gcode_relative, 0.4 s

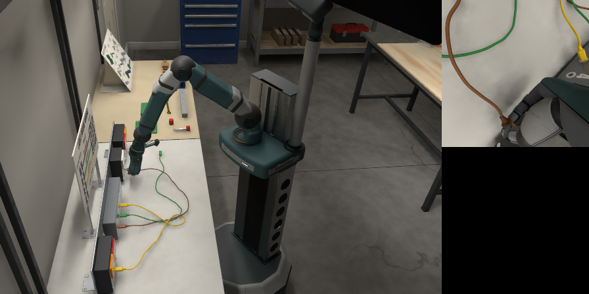R 456 -333 51, -4 -70 -71, 51 60 -62, 3, tips 16 34 124, 16 59 125, 7 45 62. Base. Camera 1075 1021 1256, -52 -61 -59, -78 63 4

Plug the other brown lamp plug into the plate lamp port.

G91 G1 X8.6 Y-5.5 Z-0.3 A0.0 B0.0 C0.0 S0.0
M100 (thumb) -1.2 1.7 -0.6
M100 (index) 0.0 -1.2 -1.3
